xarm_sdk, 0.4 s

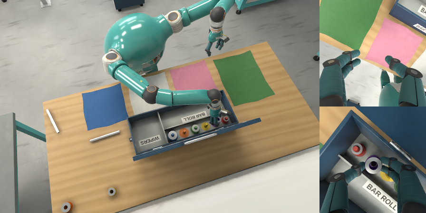R 693 35 71, 32 10 -94, 33 -94 1, 31, tips 0 -24 145, 12 24 146, -12 24 146. L 401 268 214, 19 1 -98, 0 -100 -1, 58, tips 0 38 145, 12 -37 147, -12 -37 147. Base. Camera 783 -454 1180, -31 24 -92, 65 76 -2
right.set_servo_cartesian([693.4, 35.0, 70.6, 179.4, -19.9, 19.6])
right.set_gripper_position(210)
right.move_thumb(0.0, -24.0, 145.0)
right.move_index(11.5, 24.5, 146.3)
right.move_middle(-11.5, 24.1, 146.1)
left.set_servo_cartesian([400.6, 267.6, 214.1, -179.2, -10.9, -0.2])
left.set_gripper_position(388)
left.move_thumb(0.0, 37.9, 145.2)
left.move_index(11.5, -36.9, 146.5)
left.move_middle(-11.5, -36.7, 146.7)
base.move(0.0, 0.0, 0.0)

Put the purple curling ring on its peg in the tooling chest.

right.set_servo_cartesian([693.2, 36.0, 51.0, 179.4, -19.9, 19.7])
right.set_gripper_position(112)
right.move_thumb(0.0, -11.5, 140.5)
right.move_index(11.5, 13.7, 143.4)
right.move_middle(-11.5, 14.7, 143.6)
left.set_servo_cartesian([400.2, 267.8, 214.2, -179.2, -10.9, -0.2])
left.set_gripper_position(386)
left.move_thumb(0.0, 37.6, 145.1)
left.move_index(11.5, -36.5, 146.5)
left.move_middle(-11.5, -36.2, 146.7)
base.move(0.1, 0.1, 0.0)
